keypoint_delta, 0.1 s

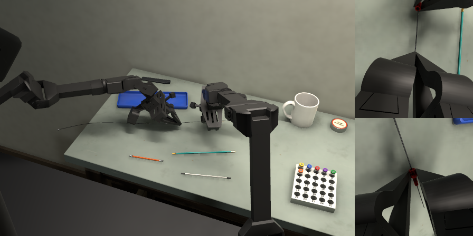R 115 954 1085, -6 93 37, -11 -37 92, 9. L 19 957 1072, 66 74 -10, 6 -18 -98, 0. Camera 984, 1 66 75, 100 -2 0

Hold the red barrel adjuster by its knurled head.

R500502501500500499501504491 L500500500499501500499501500
